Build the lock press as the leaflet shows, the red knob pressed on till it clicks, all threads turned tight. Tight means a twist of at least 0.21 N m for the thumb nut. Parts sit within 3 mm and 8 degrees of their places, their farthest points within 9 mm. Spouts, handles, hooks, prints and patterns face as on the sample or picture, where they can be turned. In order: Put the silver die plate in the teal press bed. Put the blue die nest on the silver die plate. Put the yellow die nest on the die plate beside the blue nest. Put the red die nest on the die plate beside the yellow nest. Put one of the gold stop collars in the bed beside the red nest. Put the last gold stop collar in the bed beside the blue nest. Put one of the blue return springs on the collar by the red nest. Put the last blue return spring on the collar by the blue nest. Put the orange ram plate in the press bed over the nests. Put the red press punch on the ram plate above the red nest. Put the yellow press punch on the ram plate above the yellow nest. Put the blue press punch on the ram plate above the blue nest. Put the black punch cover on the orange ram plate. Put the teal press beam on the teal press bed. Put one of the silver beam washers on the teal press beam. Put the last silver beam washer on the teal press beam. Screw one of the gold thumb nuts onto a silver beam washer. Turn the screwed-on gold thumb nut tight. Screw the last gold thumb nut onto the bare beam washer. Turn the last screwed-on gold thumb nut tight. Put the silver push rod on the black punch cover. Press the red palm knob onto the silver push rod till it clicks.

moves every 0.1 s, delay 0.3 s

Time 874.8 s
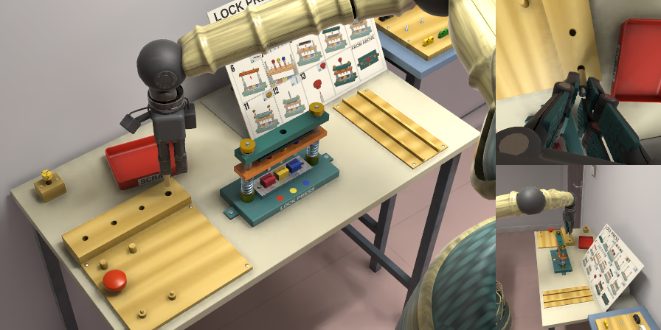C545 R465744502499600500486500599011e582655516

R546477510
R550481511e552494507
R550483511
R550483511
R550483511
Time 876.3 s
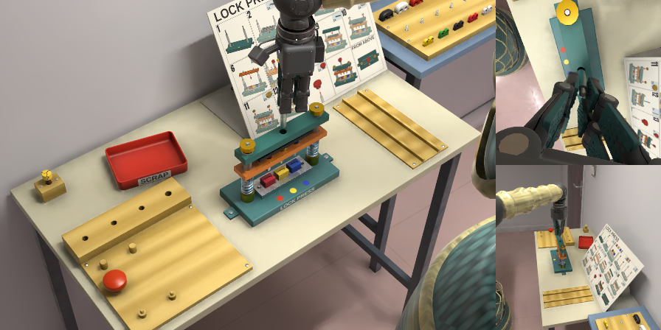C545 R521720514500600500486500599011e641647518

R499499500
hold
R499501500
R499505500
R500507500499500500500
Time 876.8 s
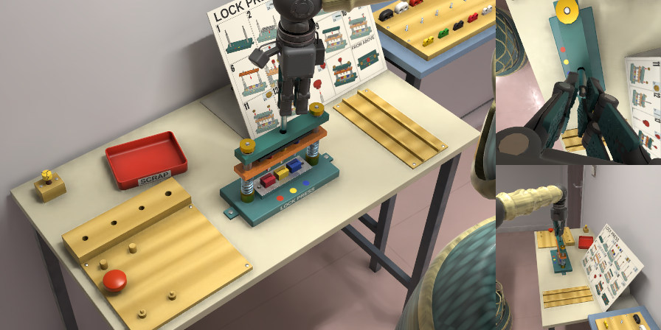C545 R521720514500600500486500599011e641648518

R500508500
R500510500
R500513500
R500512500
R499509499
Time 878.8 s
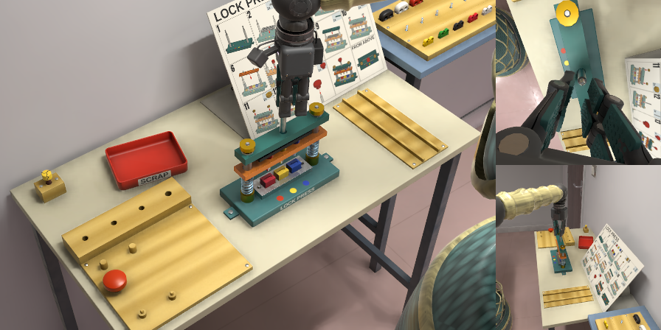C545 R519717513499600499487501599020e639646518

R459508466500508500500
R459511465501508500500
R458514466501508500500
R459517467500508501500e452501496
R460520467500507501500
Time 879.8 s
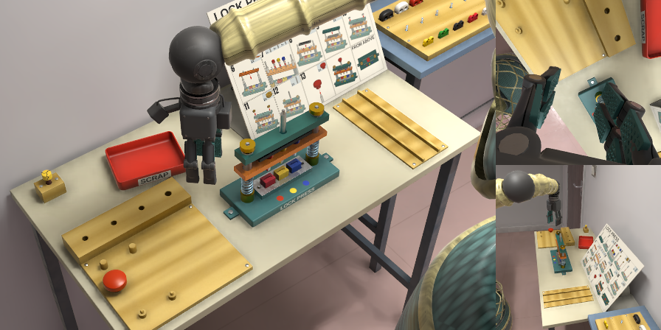C545 R477730478500600500514500599056e589641513

R463527470500507500500
R464527469500507500500
R464526470500507501500
R464526470500507501500
R468524474500506501500
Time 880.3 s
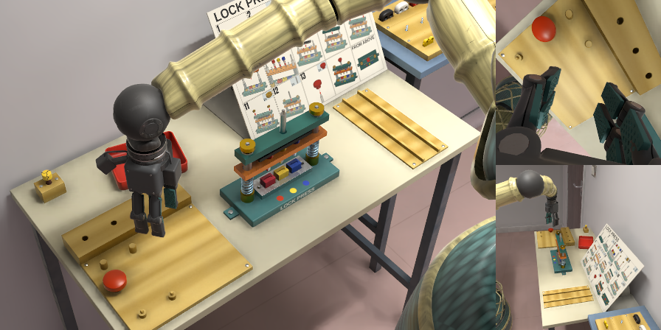C545 R457744461500600500527500596056e562647505

R475521479500504501500
R484515488500503501500
R493509496
R499505499
hold
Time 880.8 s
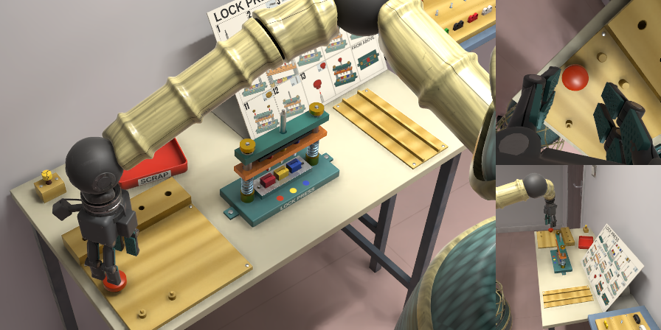C545 R442756449500600499537500593056e544654495

hold
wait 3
R500500501
hold
hold
R501500500
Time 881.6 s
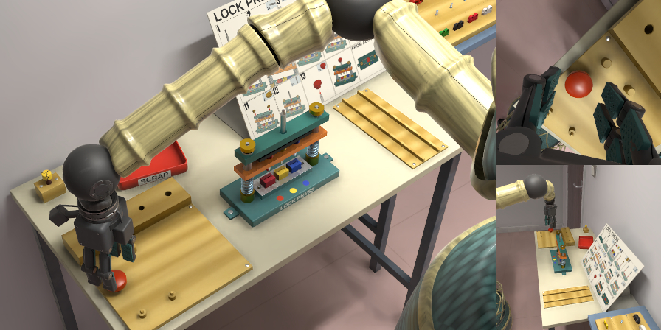C545 R442757448499600499537501593056e544655495

hold
R500501500
R500505499
R500510499
R500515499
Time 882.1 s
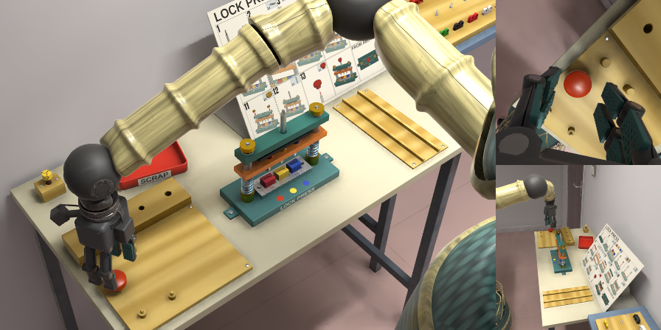C545 R442758449499600499537501593056e544655496

R500516500
R500514500
R500511500
R500507499
hold
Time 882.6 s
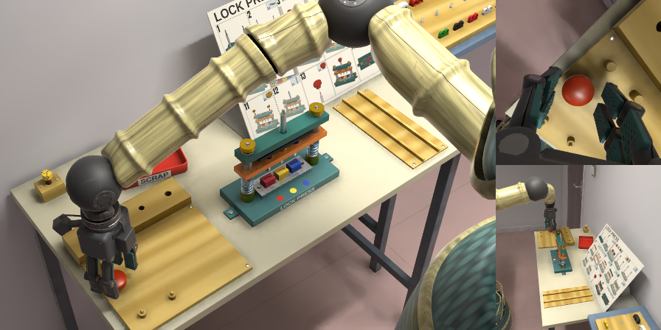C545 R442765449500600499537501593056e542659496

hold
R500499500501500500477
hold
hold
hold
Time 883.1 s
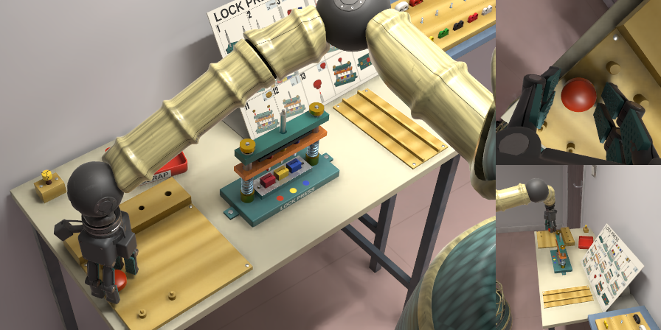C545 R442767448499600500537500593055e541659495

R501499500
R500493500500500500492
R501485501
R508474507e515489508
R517466514e525483513
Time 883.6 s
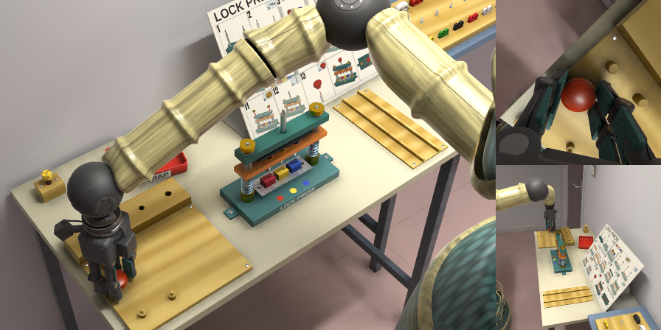C545 R442765449499600500537500593039e542659495

R526467523
R534473529
R537476531
R537477532
R537476532
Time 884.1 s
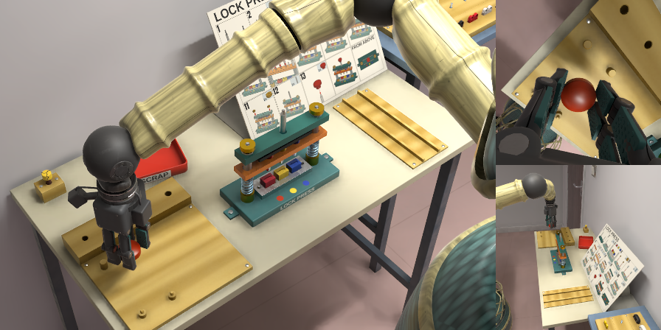C545 R453750458499600501537500593039e557649503

R538476532
R538476533
R537477533
R537477532
R537476532
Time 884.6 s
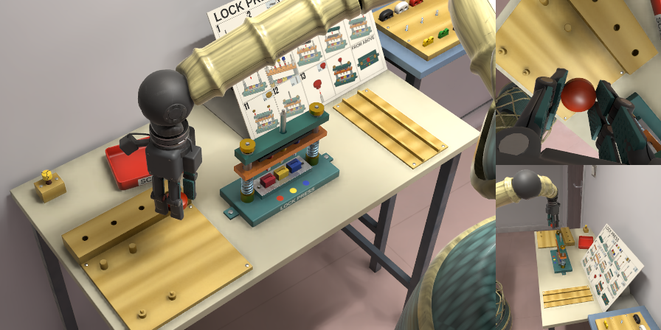C545 R473737476499600501537500593039e583642512

R538475532e548497507
R538476533
R537477532
R536477532
R536476532
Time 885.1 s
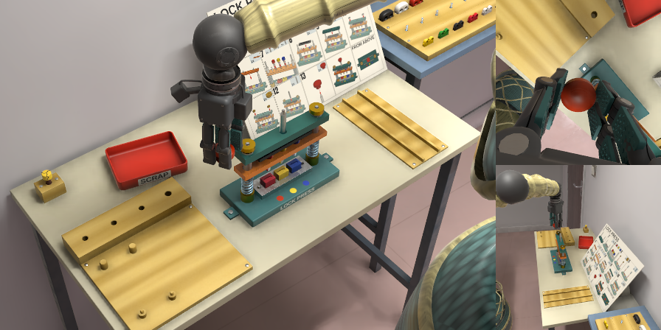C545 R494724494499600501537500593039e610639516

R536478531
R531484527
R524493521
R513503513
R506509506
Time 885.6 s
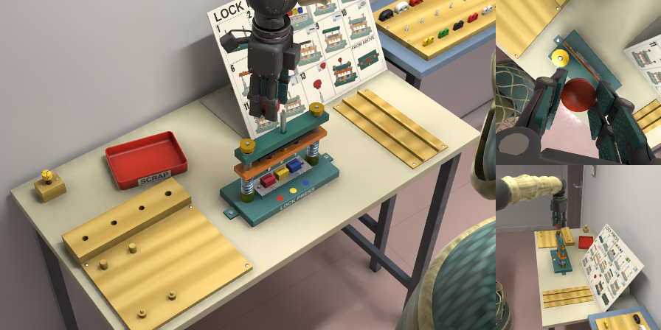C545 R514712511499600501537500593039e633638515

R502509502
R500505500
hold
hold
hold
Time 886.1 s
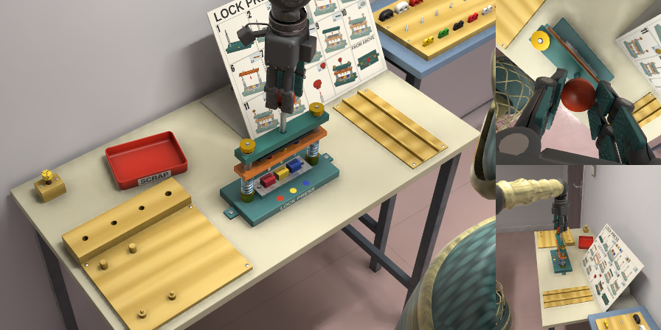C545 R517715514499600501537500593039e637640516

hold
hold
R499499499
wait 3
R500504499499500500500
R500507499
R500509499e499507503
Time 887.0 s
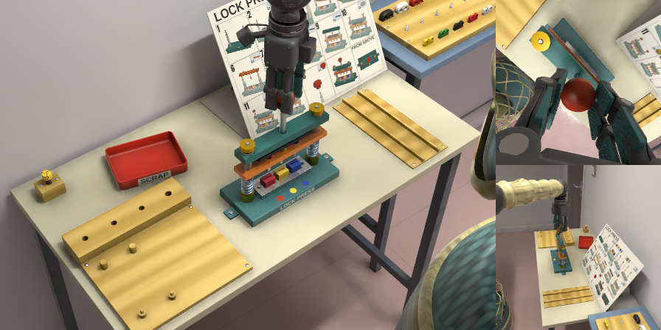C545 R517715514499600501537499593039e636640516

R500508499
R500508500
R500508500
R500509499
R500512499
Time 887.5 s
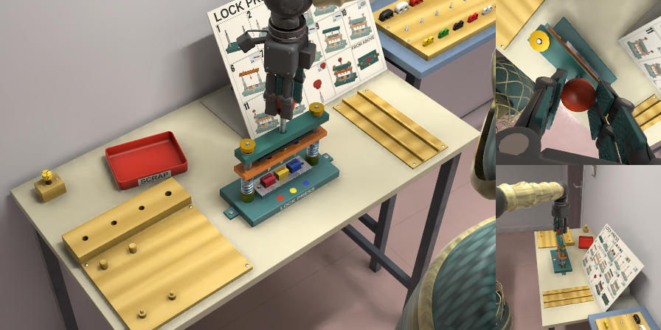C545 R517719514499600500537500593039e636642517

R500515499
R500517500
R500518500
hold
hold
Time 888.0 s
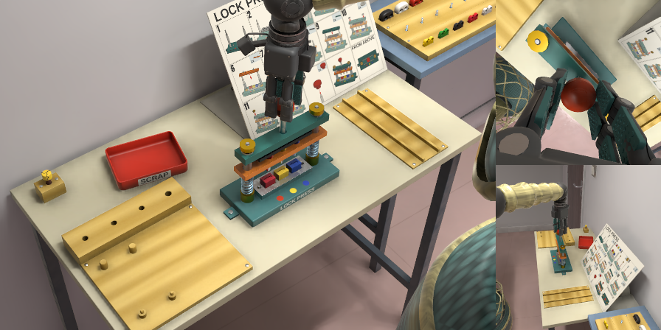C545 R517720514499600501537500593039e636642517

R501511500
R501505500
R500499500
R500493500
R500489499500500499500
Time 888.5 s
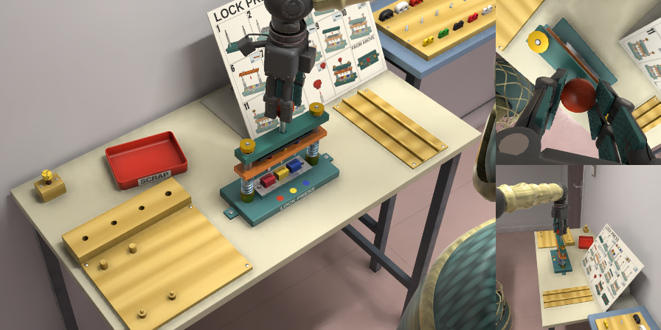C545 R517720514498600500537500593039e637643517

R500490499
R500495500
hold
hold
hold
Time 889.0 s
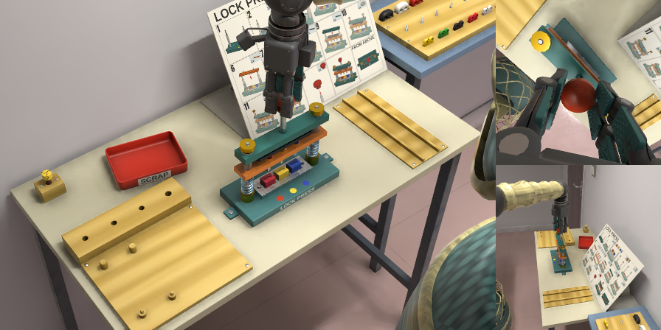C545 R517717514499600500537500593039e636641516

R500503499
R500507499
R500508500
R500506500
hold
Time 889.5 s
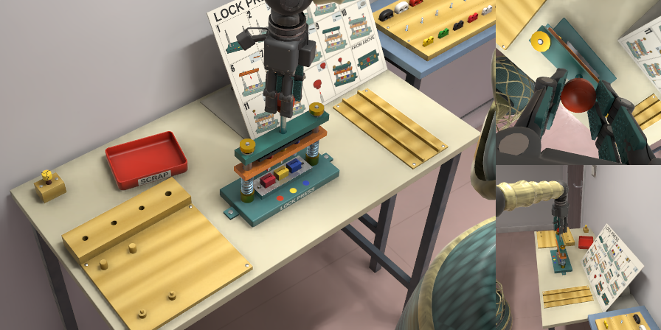C545 R517718514499600500537500593039e636641517

R500501499
hold
hold
R500499500500500500517
hold
hold
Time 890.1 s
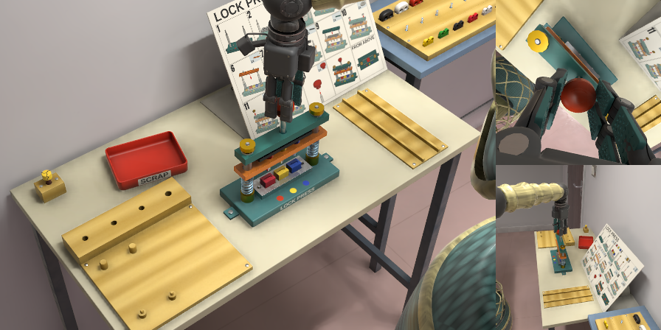C545 R517720514499600500537500593039e636642517

R500500499
R500499499500500500514
R500493500
R500485499500500500523
R502475496
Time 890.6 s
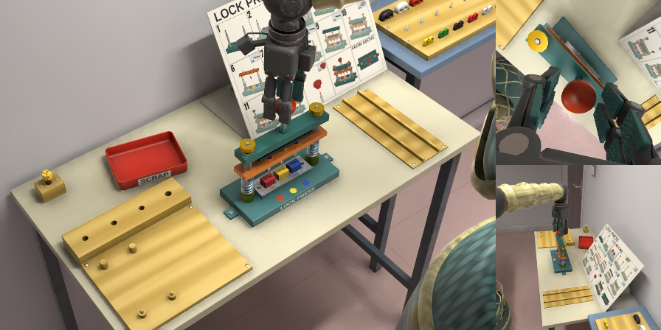C545 R517720514499600500537500593059e636642517

R506468491
R515471480e516490493
R523479469e523494493
R526484465e525495493
R525485467e523495493
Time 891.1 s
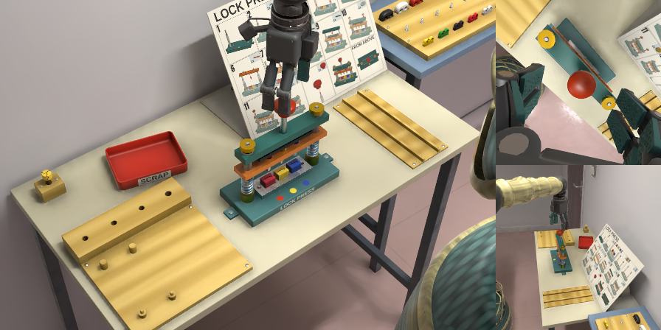C545 R520707509499600500537500593090e641637514

R519489474
R512493484
R505497492
hold
hold
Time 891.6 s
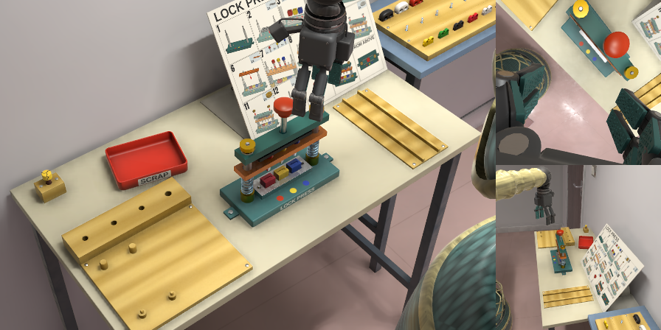C545 R531700495499600501537500593090e652635511

hold
R500500500
hold
hold
hold
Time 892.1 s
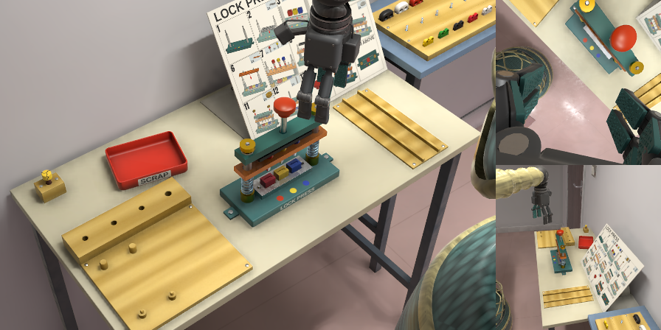C545 R532700494499600500537500593090e652634510

hold
hold
hold
hold
hold
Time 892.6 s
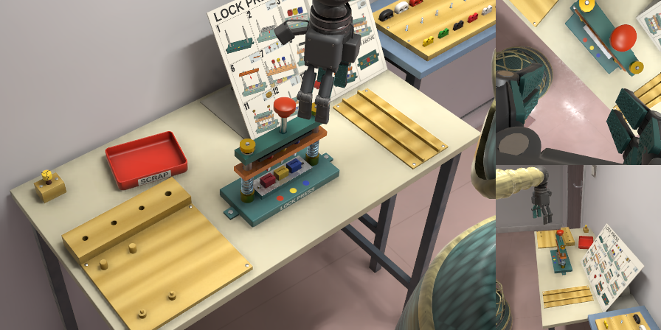C545 R532700494499600500537500593090e652635510

done
